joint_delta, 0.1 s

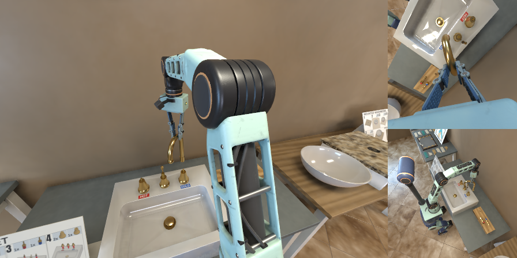R joints -1 20 4 75 -1 83 -140, 544 34 419, 2 0 -100, 58 82 1, 21. Torso joints 321. Base. Camera 7 110 762, 83 -24 -51, -28 -96 0

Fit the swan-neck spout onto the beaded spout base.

R488461546533490513361479 B500500500
